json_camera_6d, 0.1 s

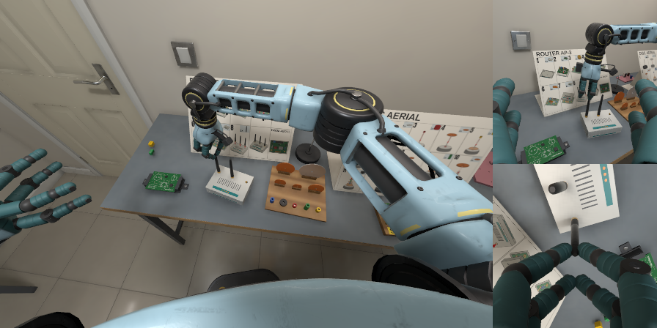R -117 -43 593, -6 54 84, -63 63 -46, 3, tips 18 -9 132, 19 10 132, -19 7 130, -19 -6 130. L -339 24 322, 59 -61 52, 80 44 -40, 112, tips 19 66 131, 19 -66 131, -19 -66 131, -19 66 131. Base. Camera 1457, 0 -58 -81
{"right": {"position": [-0.117, -0.043, 0.593], "rotation": [0.776, 0.554, -0.300, -0.627, 0.631, -0.457], "gripper": 0.003, "thumb": [0.018, -0.009, 0.132], "index": [0.019, 0.010, 0.132], "middle": [-0.019, 0.007, 0.130], "ring": [-0.019, -0.006, 0.130]}, "left": {"position": [-0.339, 0.024, 0.322], "rotation": [-0.011, -0.658, -0.753, 0.804, 0.442, -0.398], "gripper": 0.112, "thumb": [0.019, 0.066, 0.131], "index": [0.019, -0.066, 0.131], "middle": [-0.019, -0.066, 0.131], "ring": [-0.019, 0.066, 0.131]}, "base": [0.000, 0.000, 0.000]}

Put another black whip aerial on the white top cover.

{"right": {"position": [-0.108, -0.048, 0.598], "rotation": [0.244, 0.831, -0.500, -0.969, 0.196, -0.147], "gripper": 0.000, "thumb": [0.019, -0.005, 0.130], "index": [0.019, 0.003, 0.129], "middle": [-0.019, 0.004, 0.129], "ring": [-0.019, -0.003, 0.129]}, "left": {"position": [-0.339, 0.024, 0.322], "rotation": [-0.011, -0.657, -0.753, 0.804, 0.443, -0.398], "gripper": 0.112, "thumb": [0.019, 0.066, 0.131], "index": [0.019, -0.066, 0.131], "middle": [-0.019, -0.066, 0.131], "ring": [-0.019, 0.066, 0.131]}, "base": [0.000, 0.000, 0.000]}
